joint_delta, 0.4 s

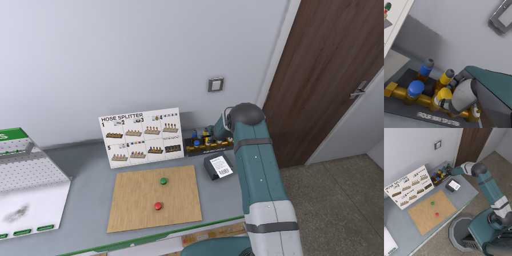R joints -4 63 86 -10 12, 720 63 93, 6 13 -99, 99 -11 5, 12, tips 14 29 124, 15 68 125, 6 45 63. Torso joints 835. Base. Camera 20 172 928, 69 -1 -73, -2 -100 0

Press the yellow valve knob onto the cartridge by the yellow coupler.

R500513491496500488t505539482i507460480m500500500 B500500500
